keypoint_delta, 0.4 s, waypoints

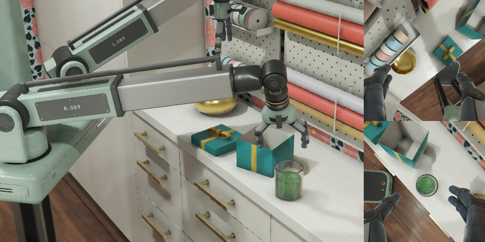R 241 761 1482, 16 93 33, 98 -11 -16, 98, tips 0 -58 146, 12 57 146, -12 57 146. L 110 634 1992, 0 100 0, -25 0 -97, 126, tips 0 75 145, 12 -74 147, -12 -74 147. Camera 943, -2 42 91, 100 5 0

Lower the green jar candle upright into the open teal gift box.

R510556519545481552499506460t500500499i500500500m500500500 L500500500
